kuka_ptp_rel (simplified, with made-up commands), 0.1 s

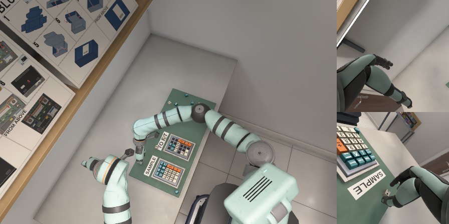R joints 80 41 -78 62 147 -76 -55, 554 -103 903, -1 0 -100, -19 98 0, 18, tips 12 18 105, 13 61 105, 5 37 62. L joints 121 45 -69 71 120 -112 90, 568 71 1301, 0 0 -100, -100 0 0, 81, tips 13 10 103, 18 -89 104, 3 -90 105. Torso joints 261. Base. Camera 262 160 2113, 20 -41 -89, -92 -40 -3

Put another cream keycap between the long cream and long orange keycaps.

R: PTP_REL {A1 -0.95, A2 -1.71, A3 1.91, A4 -1.93, A5 -1.59, A6 -1.04, A7 0.03}
R: GRIP(18.3)
L: PTP_REL {A1 -0.07, A2 -0.01, A3 -0.01, A4 0.05, A5 -0.06, A6 0.06, A7 0.00}
